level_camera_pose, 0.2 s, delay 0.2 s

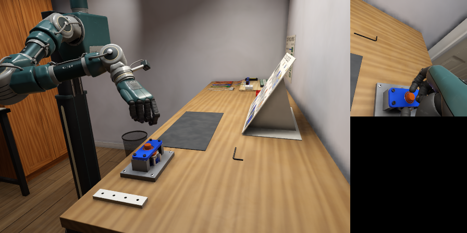R -97 214 618, 4 100 -4, 68 -5 -73, 17, tips 17 24 107, 17 69 108, 7 43 74, -10 40 66, -22 39 60. Base. Camera 318, -2 30 96, 100 6 0
R476553405504600496568495427017t500500500i500500500m500500500r500500500l500500500 B500500500

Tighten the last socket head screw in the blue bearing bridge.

R468541408500600499568499427017t499499501m500500501r500500499
